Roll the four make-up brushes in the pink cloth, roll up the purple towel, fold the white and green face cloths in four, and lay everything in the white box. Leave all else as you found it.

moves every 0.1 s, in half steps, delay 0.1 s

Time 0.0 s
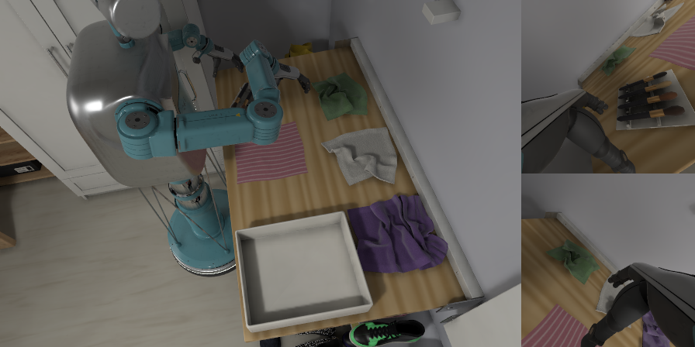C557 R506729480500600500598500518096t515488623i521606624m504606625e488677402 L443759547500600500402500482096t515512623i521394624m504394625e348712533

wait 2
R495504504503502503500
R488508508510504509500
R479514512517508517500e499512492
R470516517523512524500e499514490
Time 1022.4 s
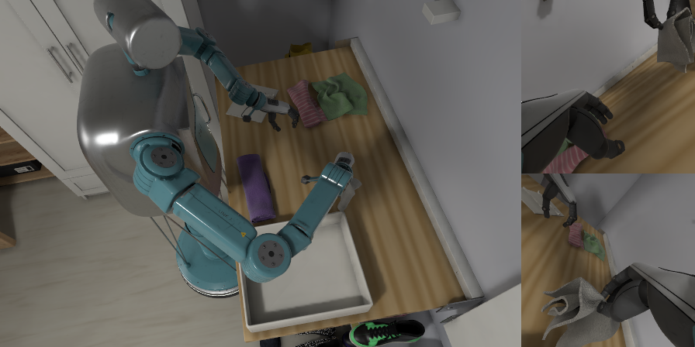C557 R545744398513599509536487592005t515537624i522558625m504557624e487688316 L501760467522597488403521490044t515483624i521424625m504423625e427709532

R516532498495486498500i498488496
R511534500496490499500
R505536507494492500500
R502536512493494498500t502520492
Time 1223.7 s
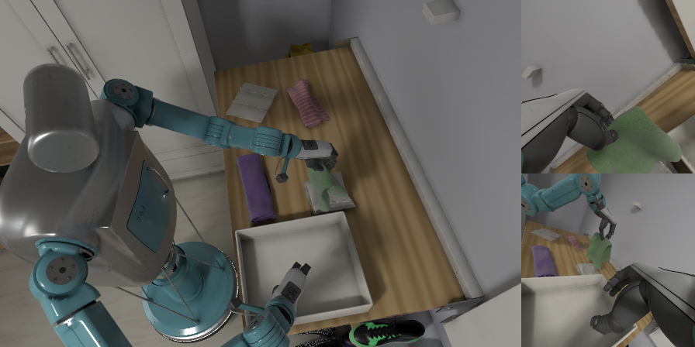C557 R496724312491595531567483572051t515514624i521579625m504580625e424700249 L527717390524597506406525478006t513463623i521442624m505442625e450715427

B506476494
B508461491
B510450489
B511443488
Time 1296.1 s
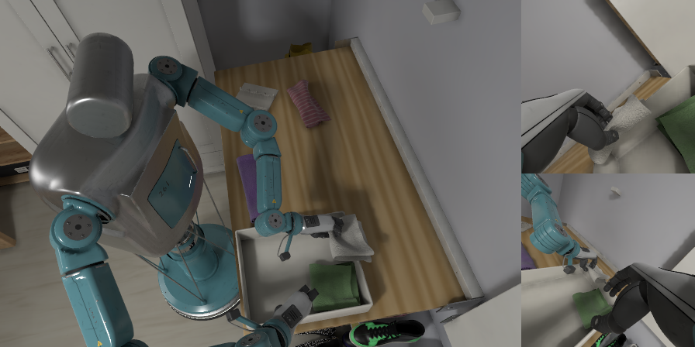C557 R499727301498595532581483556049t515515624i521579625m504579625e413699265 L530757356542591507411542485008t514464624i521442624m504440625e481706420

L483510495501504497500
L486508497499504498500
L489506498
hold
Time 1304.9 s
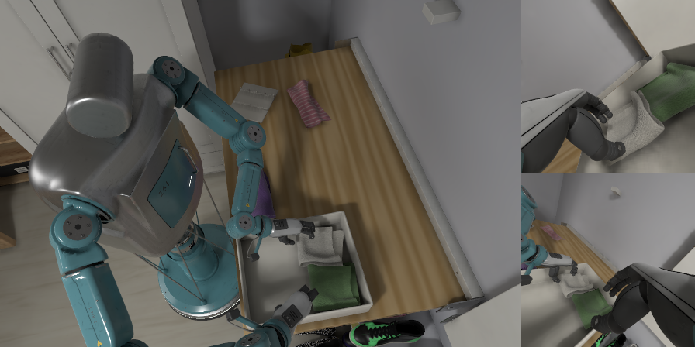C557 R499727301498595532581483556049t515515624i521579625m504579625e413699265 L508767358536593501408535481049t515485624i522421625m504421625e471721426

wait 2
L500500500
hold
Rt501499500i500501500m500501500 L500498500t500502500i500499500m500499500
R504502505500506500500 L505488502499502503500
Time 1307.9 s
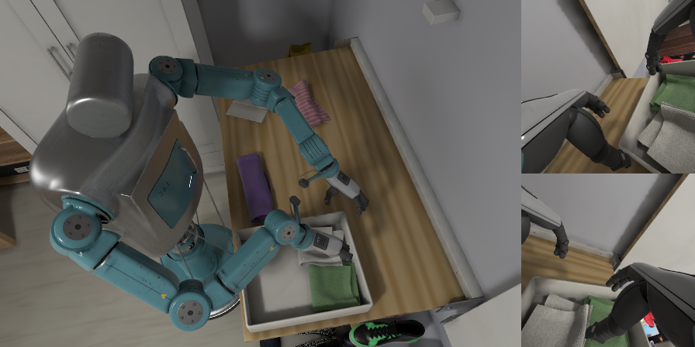C557 R529749346512598517590497457080t515499624i521594626m504594625e441714302 L544750377496598483410503543083t515502624i521404625m504404625e487700459

R516514528501514502500 L526500512499510503500
R507508514
L503500501500502500500
R500500500
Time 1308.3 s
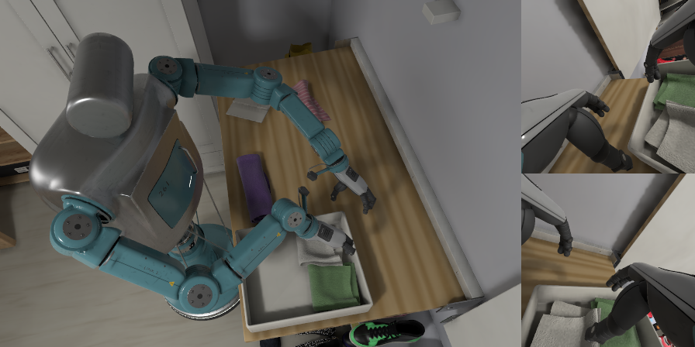C557 R530750348512598517588498453081t515498624i521595626m504595625e444714308 L546750378494598483412503547086t515504624i521403625m504403625e487699458

hold
hold
R499502503498498501500t501502500i500499500m500499500 L498498507
R499504503498496501500t501507501i500497501m500497501 L497496516
R498506505498492501500t500504500i500496500m500496500 L497494527499498498500
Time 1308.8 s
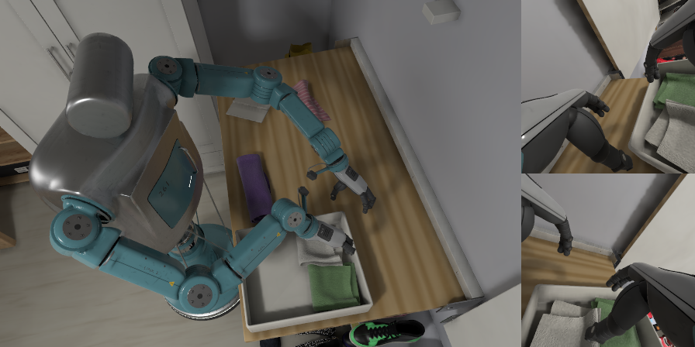C557 R530750349512598517589497454078t515500624i521594626m504594625e444714308 L546749379494598483412503547086t515504624i521402625m504403625e487699460

R496510508496490501500t500503500i500498500m500498500 L495492534
R495514510496488501500t500500499i500501500m500498500 L493492534499500498500
R496514512496486501500t500504500i500497500m500495500 L493492534499500498500
R496516512496486499500t500505500i500497500 L495492534499498496500
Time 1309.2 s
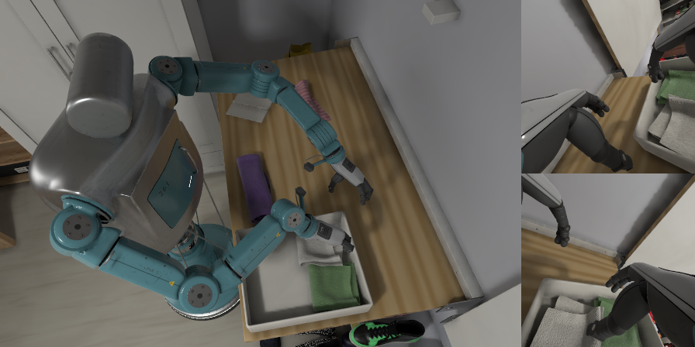C557 R529753351509598515592497462072t515504624i521592626m504590625e443714308 L545748386496598483411505546086t515504624i521402625m504403625e485698467

R496518512496486499500t500506500i500494499m500495500 L495490534
R497520514496486501500i500492499m500495500 L494490532497500499500
R497520514496486501500t500504500i500495500m500495500 L494492532
R496522518494484502500t500504500i500494500m500495500e503498501 L494492532499502498500
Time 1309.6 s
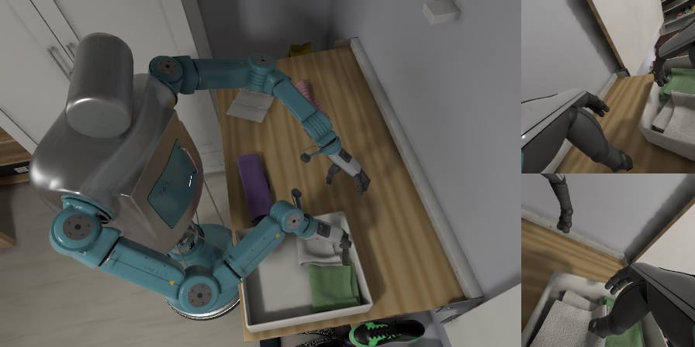C557 R528757353508599513596496471059t515510624i521583625m504583625e443715309 L544746393498598481411507546086t515504624i521402625m504403625e483697474

R494524524494482502500t500505500i500495500m500495500 L492490532e491486533
R495526527494478502500i500495500m500495500 L492488532499504498500
R494532530496478501500t500506500i500495500m500495500 L491488533497504497500
R494536530496478499500t500504500i500495500m500495500 L490490531497506499500
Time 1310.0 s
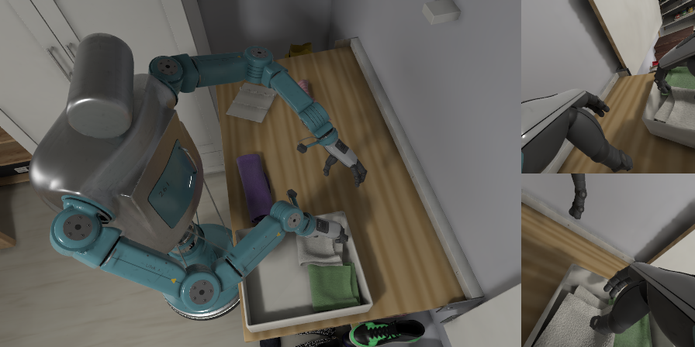C557 R527762358505599510599497486048t515515624i521578625m504577625e444715310 L542744400499598480412509547086t515504624i521402625m504403625e480695481

R495536527496478499500t500506500i500495500m500495500 L491492529499506498500
R495534523496482499500i500495500m500495500 L494492524499506498500
R496534518496488501500t500504500i500495500m500495500 L494496519
R498530511498494501500t500504500 L497498514
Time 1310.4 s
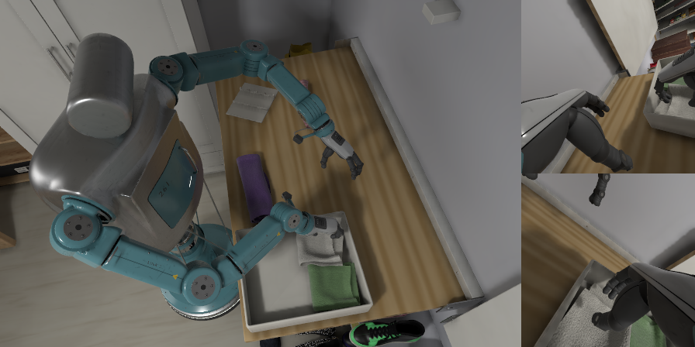C557 R526771364503600507600497499035t515521624i521571625m504570625e443717313 L541742405500598480414510550086t515504624i521402625m504403625e478693486

R499526504t500504500 L497500510
R500526500i500498500m500499500 L498500507
R500524500t500501500i500499500
R500522500t500501500i499500500 L499500504
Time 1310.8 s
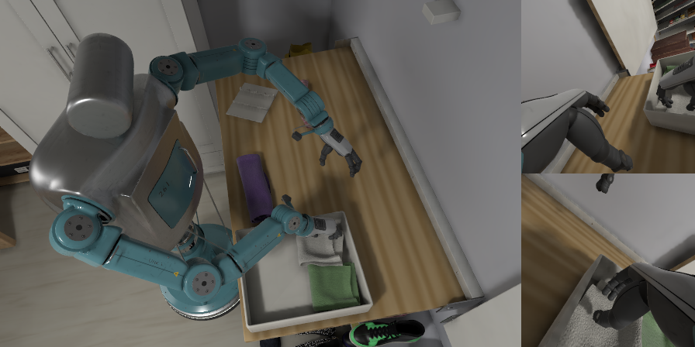C557 R526776364503600507600497500030t516524624i521569625m504569625e443718315 L540742406500598480414510551086t515504624i521402625m504403625e477693488

R500520500i500501500
R500516500
R500512500
hold
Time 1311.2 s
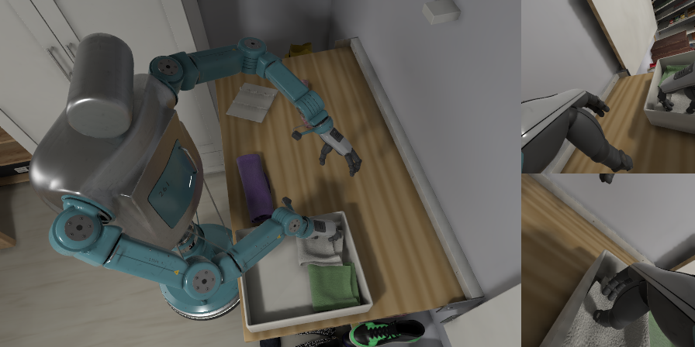C557 R526778364504600507600496500030t516524624i521569625m504569625e442719317 L540742407500598480414510550086t515504624i521402625m504403625e477693488

Rt499500500m500501500
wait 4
R499502498
hold
hold
Rm500501501
Rt499500500
R499500498
hold
hold
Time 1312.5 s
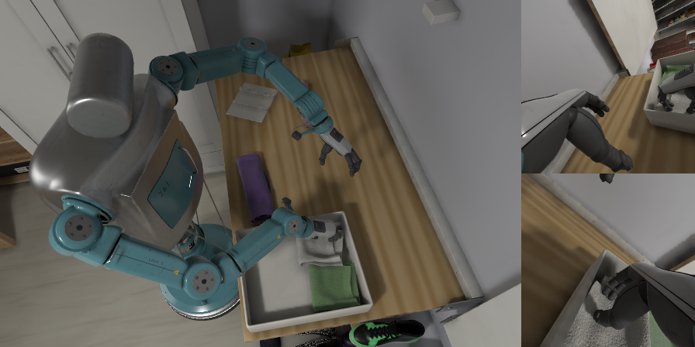C557 R526778364504600507600496500030t515524624i521570626m504570626e442719316 L540742407500598480414510550086t515504624i521402625m504403625e477693488

Ri500501501
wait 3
R502502499t499502500i500498500m500497500
Rt500505499i500494499m500498499
R504502501t501510498i500491498m500496499
R506502500t501517496i499487497m500494498
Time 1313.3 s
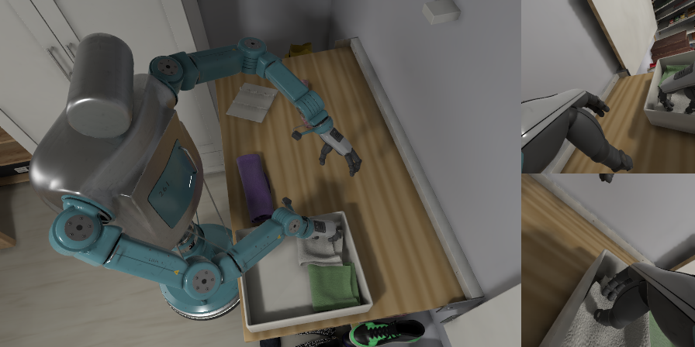C557 R526778364504600507600497500023t515528624i521565625m504568625e442719317 L540742407500598480414510550086t515504624i521402625m504403625e477693488

R506500500t501518495i499488496m500494498
R504500501t501514496i500491497m500494498
R504500501t501509497i500493498m500495499
R507500502500498500500
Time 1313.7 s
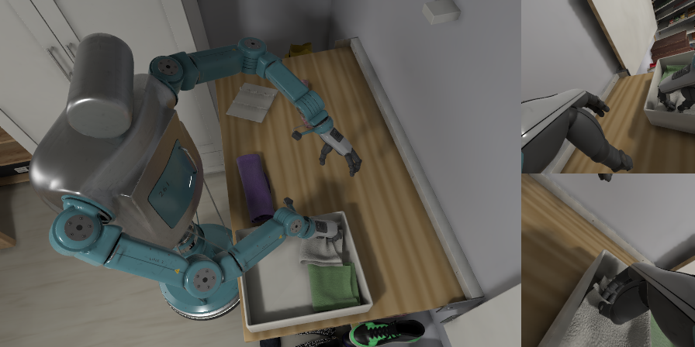C557 R527778364503600507600497500004t516540621i521557623m504561623e443718318 L540742407500598480414510550086t515504624i521402625m504403625e477693488

Rt501509497m500497500
R504502501t501510497i500492498m500497500
R502502499
Rm500498500
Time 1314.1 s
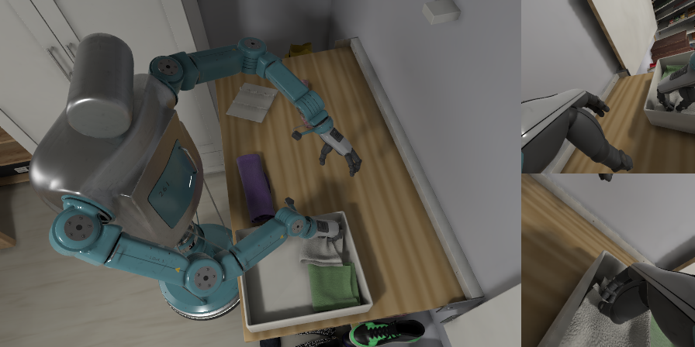C557 R528778364503600507600497500002t517540622i521557624m504557623e443718318 L540742407500598480414510550086t515504624i521402625m504403625e477693488

Rt500507498i499493498
Rt500504499i499495499m500500501
Rt499502500i499497499m500501501
Rt499500500i500498499
Rt499499501i500499500m500501501
Rt499498501
Rt499498501i500499500m500501501
hold
Rt500502499i500497499m500499500
R502502499t500506498i500495498m500498499
R504502501t500507498i500494498
hold
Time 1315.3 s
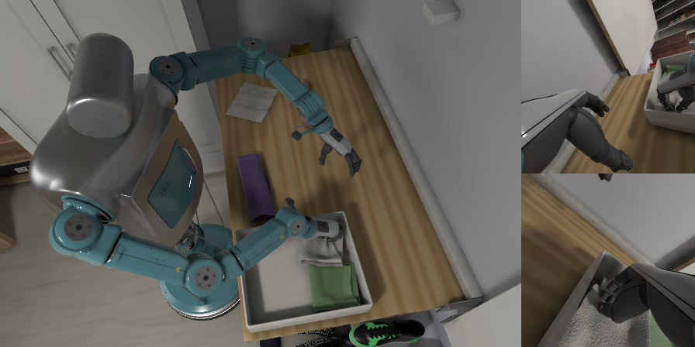C557 R529778364503600507600497500003t516538623i521556625m504556624e444718319 L540742407500598480414510550086t515504624i521402625m504403625e477693488

hold
hold
Rm500499500
hold
hold
Rt500507498
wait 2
R500498500
R499494498
hold
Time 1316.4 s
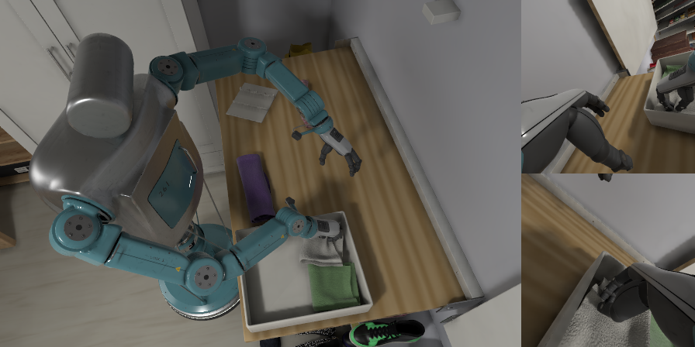C557 R528778364503600507600497500002t516539623i521556625m504556624e444718318 L540742407500598480414510550086t515504624i521402625m504403625e477693488

Ri499494498
Rm500499500
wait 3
R500498500501500497500
R501494502500500494500
R502492499499502492500
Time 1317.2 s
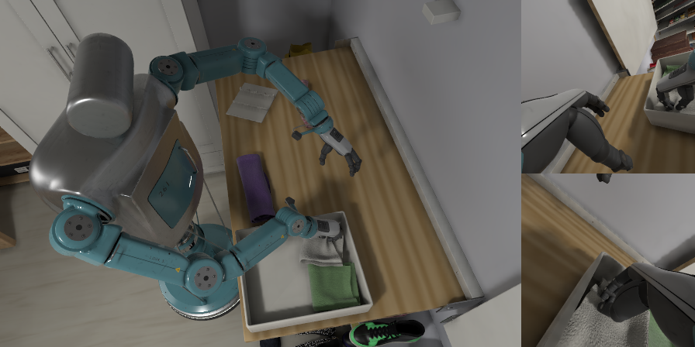C557 R529777364505600507600495500002t516539623i521556625m504556624e443718317 L540742407500598480414510550086t515504624i521402625m504403625e477693488

R502492499500502489500
R502494499500502489500i500493498
R504496499500502489500t501507498
R506498498500502489500
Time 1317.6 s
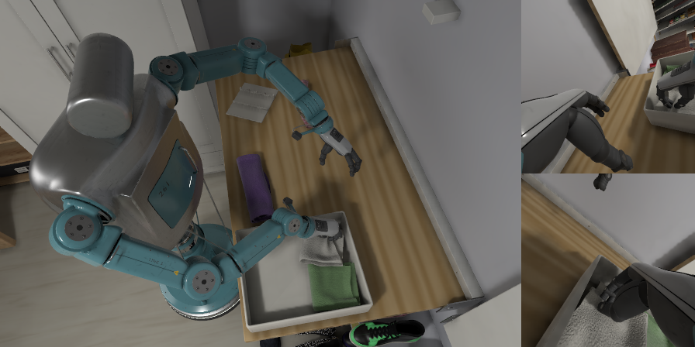C557 R529776364512599507599488499002t516539623i521556625m504556624e441720316 L540742407500598480414510550086t515504624i521402625m504403625e477693488

R506500498500502489500m500498500
R506502498499504492500t500508498
R507502495499506492500m500498499
R509500495499506492500
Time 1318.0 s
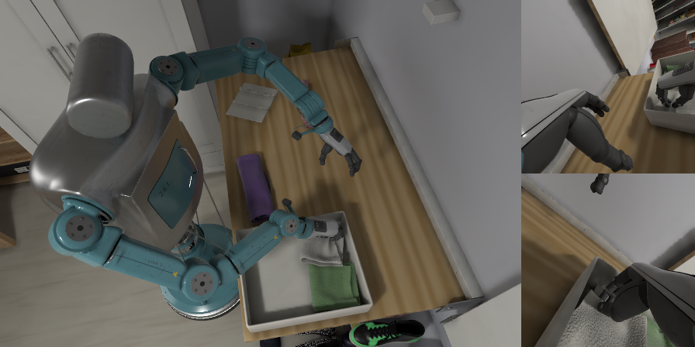C557 R531776363520598506598481496001t516539624i521556625m504555625e440721316 L540742407500598480414510550086t515504624i521402625m504403625e477693488

R509500495499506492500t500509497i499492497
R509500495500506494500
R505500496501506496500
R503500497
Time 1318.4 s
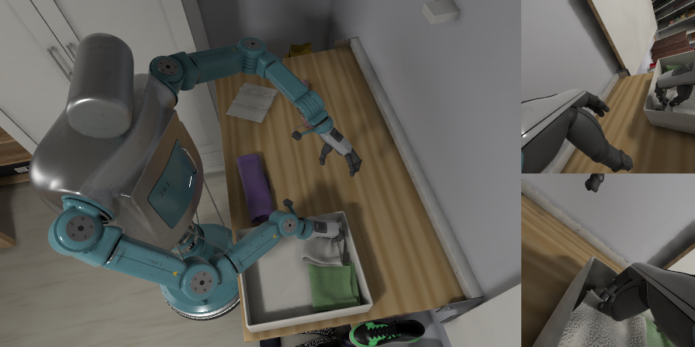C557 R533776362524597505597476492001t515539624i521556625m504555624e439722318 L540742407500598480414510550086t515504624i521402625m504403625e477693488

hold
Rt501508497
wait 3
R498502501499500504500i500492498
R497502499500498506500t500505498i500494498m500499500
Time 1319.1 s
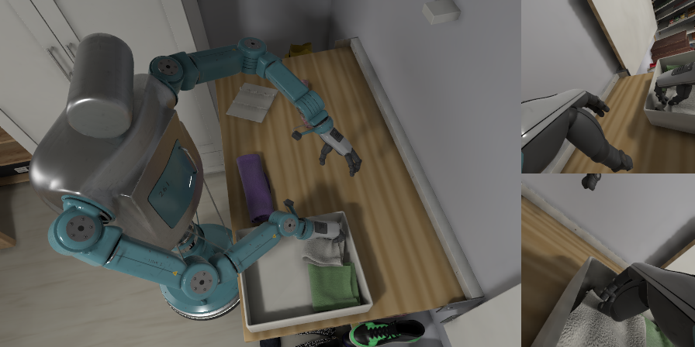C557 R533776362524597505597477491001t515539624i521556625m504555624e440722318 L540742407500598480414510550086t515504624i521402625m504403625e477693488

R497502499500498506500t500499500i500500499m500503501
R497502499500498506500t500496501i500504500m500505501
R496500499501500508500t500496501
R495500498500500506500t500493500i500507500m500505500
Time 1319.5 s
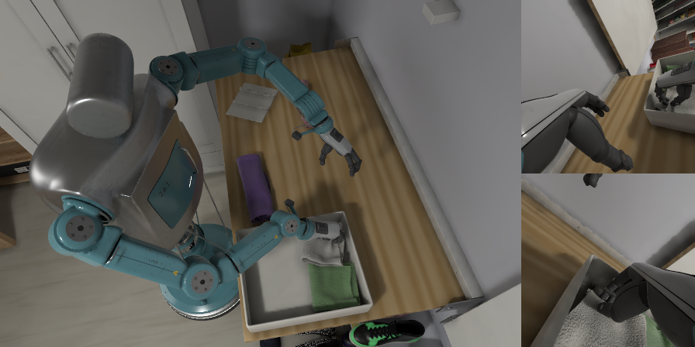C557 R532776361518598506598483492009t515535624i521559625m504559625e440721317 L540742407500598480414510550086t515504624i521402625m504403625e477693488

R497500499500500506500t500496500i500503500m500502500
R497500499t500495500i500505500m500504500
R496500499499500504500i500502500
R495502498499500504500t500495500i500504500m500505500
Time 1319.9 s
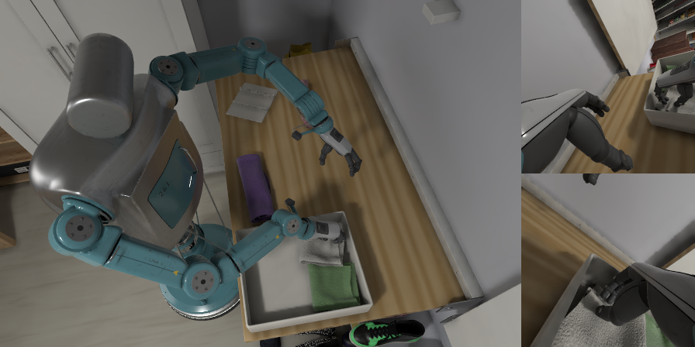C557 R531776361515599505599486492018t515530624i521564625m504563625e441721317 L540742407500598480414510550086t515504624i521402625m504403625e477693488

R496500499501498504500t500498500i500502500m500503500
R496500499501498504500t500495500i500505500m500505500
R496498499t500498500i500503500m500502500
R496498499t500495500i500505500m500505500
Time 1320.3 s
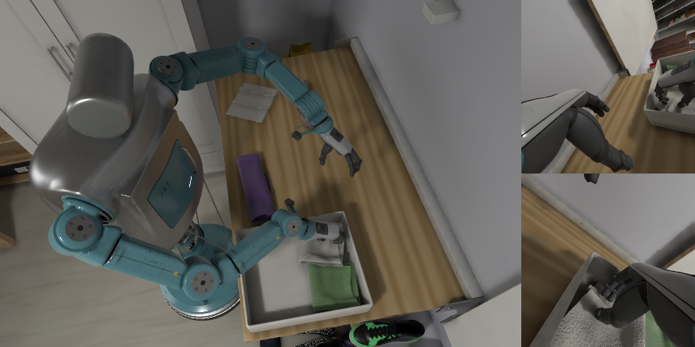C557 R530776361513599506599488493026t515526624i521568625m504568625e441720317 L540742407500598480414510550086t515504624i521402625m504403625e477693488

R496498501501500502500t500498500i500502500m500502500
R496498501t500495500i500505500m500505500
R496498501499500503500t500497500i500502500m500502500
R494498500t500495500i500504500m500505500
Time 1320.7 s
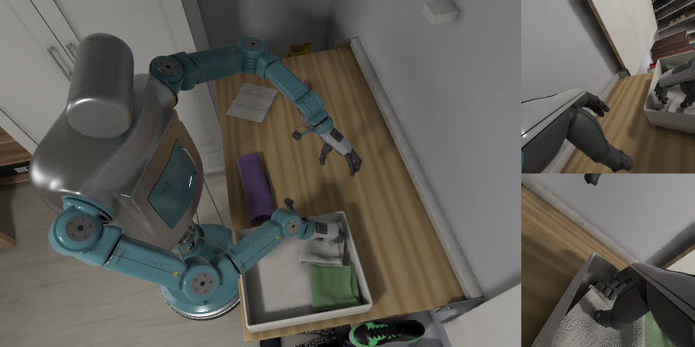C557 R529776361511599506599489493035t515522624i521572625m504572625e441720316 L540742407500598480414510550086t515504624i521402625m504403625e477693488

R492494501t500497500i500502500m500502500
R491490499t500496500i500504500m500504500
R491484499i500502500m500502500
R492476501t500496500i500503500m500503500
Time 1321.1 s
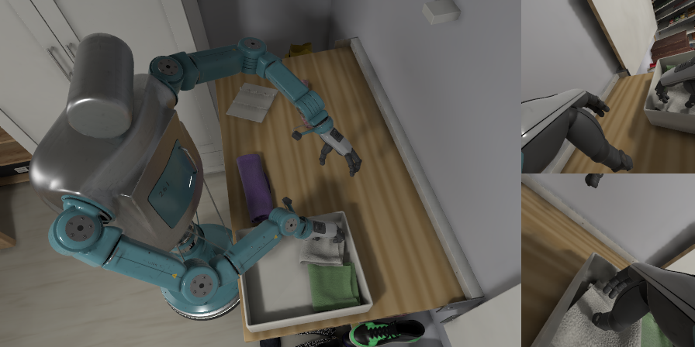C557 R527774361511599506599489493042t515518624i521576625m504576625e440721314 L540742407500598480414510550086t515504624i521402625m504403625e477693488

R490470501i500502500e502492482
R489466500t500497500i500503500m500503500
R487464500
R492468501i500502500
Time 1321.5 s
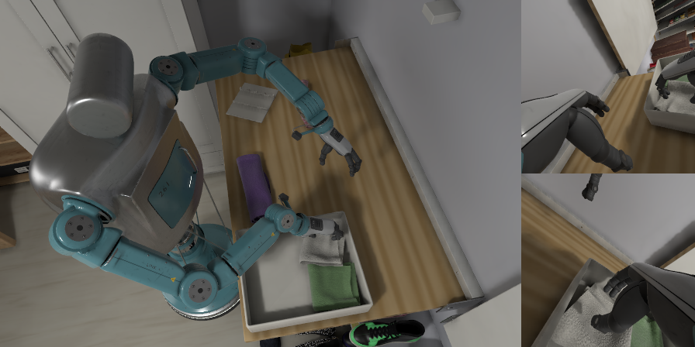C557 R525767361511599506599489493048t515515624i521578625m504579625e440719311 L540742407500598480414510550086t515504624i521402625m504403625e477693488

R494476500
R496486501
hold
hold
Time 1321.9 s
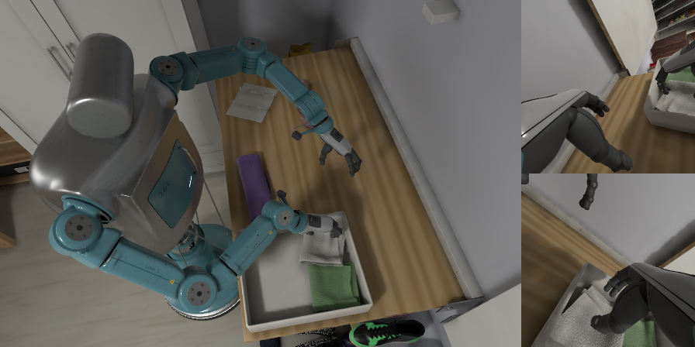C557 R524763361511599506599489493049t515515624i521579625m504579625e440719310 L540742407500598480414510550086t515504624i521402625m504403625e477693488

hold
R503496497503504501500t501498500i500501500m500502500 L502504493
R506492492505510502500t501497500i500502500m500503500 L507506483
R510488488505514502500t500496500i500504500m500504500 L510512469503500501500
R512486485505516502500t500498500i500502500m500502500 L512514462503498503500
